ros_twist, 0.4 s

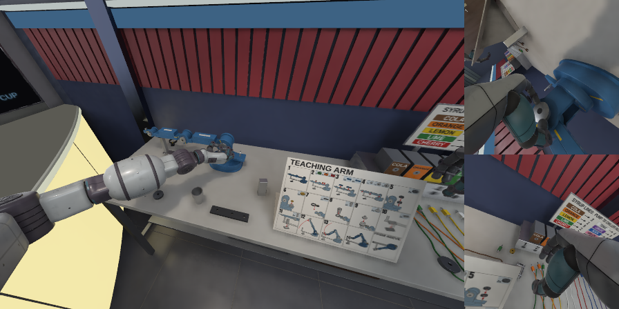R 537 -640 1113, 0 0 -100, 86 -50 0, 54, tips 21 21 153, 30 95 154, 5 96 154. L 847 85 1005, 98 -21 0, 20 94 26, 24, tips 25 -27 133, 25 -88 135, 9 -56 79. Base. Head 3 39. Camera 184 6 1483, 78 4 -63, 5 -100 0

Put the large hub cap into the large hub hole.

right_twist: {linear: {x: 0.000, y: 0.000, z: 0.000}, angular: {x: 0.00, y: 0.00, z: 0.00}}
right_gripper: {position: 0.055}
right_thumb: {thumb_x: 0.000, thumb_y: 0.000, thumb_z: 0.000}
right_index: {index_x: 0.000, index_y: 0.000, index_z: 0.000}
right_middle: {middle_x: 0.000, middle_y: 0.000, middle_z: 0.000}
left_twist: {linear: {x: 0.015, y: -0.005, z: 0.000}, angular: {x: 0.00, y: 0.00, z: 0.00}}
left_gripper: {position: 0.009}
left_thumb: {thumb_x: 0.000, thumb_y: 0.000, thumb_z: 0.000}
left_index: {index_x: 0.000, index_y: 0.000, index_z: 0.000}
left_middle: {middle_x: 0.000, middle_y: 0.000, middle_z: 0.000}
cmd_vel: {linear: {x: 0.000, y: 0.000}, angular: {z: 0.000}}
head: {pan: 0.00, tilt: 0.00}
